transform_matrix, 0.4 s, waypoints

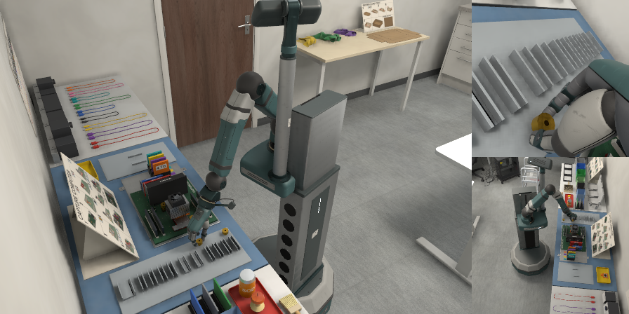R 23 523 25, 0 0 -100, -4 100 0, 8, tips 15 31 125, 15 65 126, 6 43 69. Base. Camera -748 1117 1064, 58 -59 -57, -72 -70 -1
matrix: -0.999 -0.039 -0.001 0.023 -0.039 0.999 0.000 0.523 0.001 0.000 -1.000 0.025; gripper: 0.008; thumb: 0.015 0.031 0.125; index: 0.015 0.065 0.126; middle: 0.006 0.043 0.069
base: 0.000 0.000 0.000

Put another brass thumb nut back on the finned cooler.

matrix: -1.000 -0.012 -0.001 0.041 -0.012 1.000 0.000 0.527 0.001 0.000 -1.000 0.062; gripper: 0.000; thumb: 0.016 0.039 0.123; index: 0.016 0.057 0.123; middle: 0.006 0.044 0.065
